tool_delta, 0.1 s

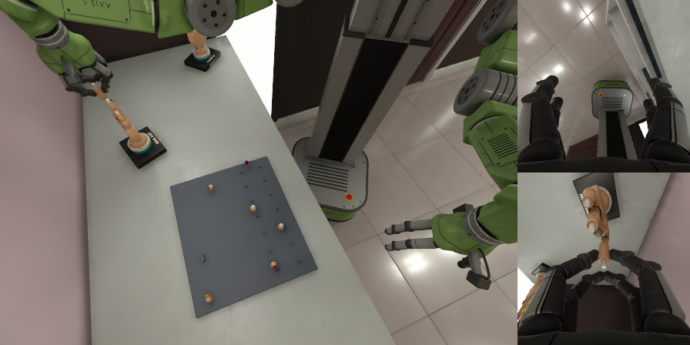R -413 408 482, -13 96 26, -90 0 -44, 11, tips 18 -13 146, 18 14 146, -18 5 144, -18 -6 144. L 360 536 108, 0 100 0, -97 0 24, 126, tips 18 74 147, 18 -74 147, -18 -74 147, -18 74 147. Base. Camera 638, -1 87 48, 100 1 0

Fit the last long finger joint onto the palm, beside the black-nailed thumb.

R503498512500500500489t500511495i500485494m500490495r500510495 L501500501500500500500 B500500500
